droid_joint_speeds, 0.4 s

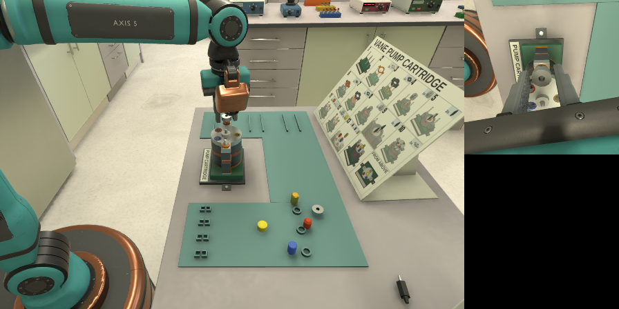R joints -22 -3 101 0 82 101, 587 211 126, 0 0 -100, 98 20 0, 33. Camera 609 -406 496, -1 78 -63, 100 0 -1

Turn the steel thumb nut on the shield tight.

[0.00, 0.00, 0.01, 0.01, -0.02, -2.08, 0.70]
